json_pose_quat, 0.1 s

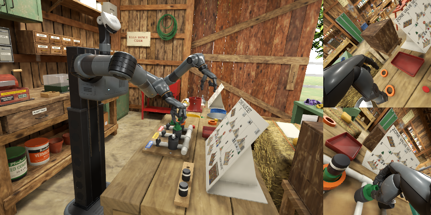R 515 12 112, 9 -16 -98, 99 -11 11, 15, tips 16 28 123, 25 59 124, 6 61 124, -14 42 56. L 609 356 255, -1 0 -100, -99 17 1, 48, tips 17 -2 123, 28 -90 125, 6 -44 75, -13 -40 67. Base. Camera 784 -913 431, -36 90 -25, 92 38 4
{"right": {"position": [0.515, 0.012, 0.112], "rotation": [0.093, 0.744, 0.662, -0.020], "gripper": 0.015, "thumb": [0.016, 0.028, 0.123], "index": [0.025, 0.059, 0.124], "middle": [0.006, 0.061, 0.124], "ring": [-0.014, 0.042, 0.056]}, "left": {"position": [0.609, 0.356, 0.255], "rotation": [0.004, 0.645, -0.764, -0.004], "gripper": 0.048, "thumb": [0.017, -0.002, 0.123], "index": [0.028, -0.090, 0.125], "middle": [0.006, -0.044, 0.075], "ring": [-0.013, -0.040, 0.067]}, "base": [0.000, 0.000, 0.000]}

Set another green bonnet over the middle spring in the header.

{"right": {"position": [0.515, 0.012, 0.109], "rotation": [0.092, 0.744, 0.662, -0.020], "thumb": [0.016, 0.027, 0.123], "index": [0.025, 0.060, 0.124], "middle": [0.006, 0.062, 0.124], "ring": [-0.013, 0.042, 0.057]}, "left": {"gripper": 0.049, "index": [0.027, -0.090, 0.125]}}
